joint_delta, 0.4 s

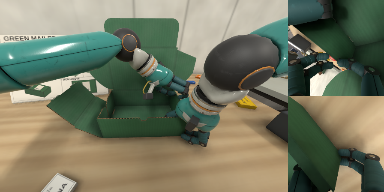R joints 80 51 -94 120 53 -67 -138, 388 -115 7, 24 4 -97, -56 -81 -18, 6, tips 0 -11 128, 12 13 130, -12 11 128. L joints 62 25 -53 86 70 -53 -74, 488 -121 82, 14 -70 -70, 71 56 -43, 12, tips 0 12 124, 12 -23 128, -12 -13 129. Torso joints 476. Base. Head 0 33. Camera 196 0 270, 84 0 -54, 0 -100 0

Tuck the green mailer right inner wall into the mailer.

R500504501511487498507494t500503498i500495497m500497498 L498506497504502494488500t500503503i500507501m500500500 T499 B500500500
